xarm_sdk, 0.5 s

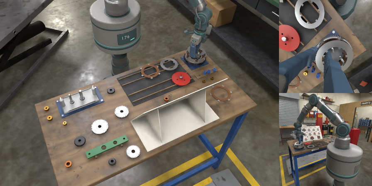R 566 237 81, 0 -5 -100, -43 90 -5, 22. Base. Camera 1384 -624 1084, -55 32 -77, 52 86 -1
arm.set_servo_cartesian([565.5, 236.9, 80.5, -177.3, -1.2, -154.4])
arm.set_gripper_position(211)
base.move(0.0, 0.0, 0.0)

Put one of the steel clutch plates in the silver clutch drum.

arm.set_servo_cartesian([565.5, 236.4, 66.4, -177.4, -1.1, -154.3])
arm.set_gripper_position(306)
